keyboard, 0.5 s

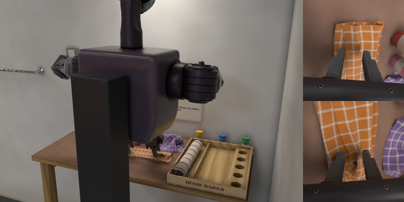R 24 639 1303, 14 93 35, 33 -37 87, 30. L -108 638 1338, 14 93 35, 34 -37 87, 30. Base. Camera 672, 0 28 96, 100 0 0

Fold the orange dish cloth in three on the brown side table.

R> a6 r12 s17 k3 j1 L> a5 r12 s15 k3 j1
